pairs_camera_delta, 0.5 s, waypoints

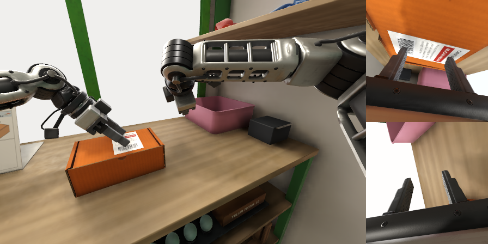R -2 -59 475, 4 26 97, 30 92 -26, 50. L -179 42 426, 56 61 56, -47 -33 82, 66. Base. Head -24 21. Camera 290, 0 -93 -36

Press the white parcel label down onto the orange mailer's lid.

R: position x=+0 y=+0 z=+0 | L: position x=-55 y=-27 z=-81 rotation rx=-0.5 ry=+0.0 rz=-0.2 | base forward=+0 left=+0 turn_left=+0.0 | head pan=+0.1 tilt=+0.0
